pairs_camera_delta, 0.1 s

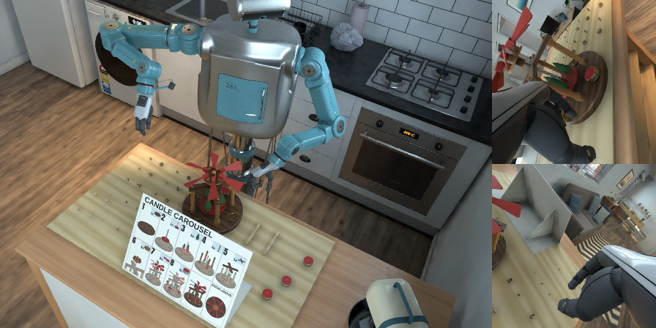R -374 -128 1596, -8 70 71, -24 68 -70, 10, tips 15 29 125, 15 65 125, 7 44 74. L 55 103 1704, -2 87 49, 97 -10 23, 34, tips 15 -13 124, 15 -81 125, 7 -43 74. Base. Camera 2264, 8 -71 -70

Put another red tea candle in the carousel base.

R: position x=+0 y=+0 z=+0 thumb thumb_x=+0 thumb_y=+0 thumb_z=+0 index index_x=+0 index_y=+0 index_z=+0 middle middle_x=+0 middle_y=+0 middle_z=+0 | L: position x=+39 y=+37 z=-24 rotation rx=+5.6 ry=-11.3 rz=-9.4 grip=+1 thumb thumb_x=+0 thumb_y=+0 thumb_z=+0 index index_x=+0 index_y=+0 index_z=+0 middle middle_x=+0 middle_y=+0 middle_z=+0 | base forward=+0 left=+0 turn_left=+0.0
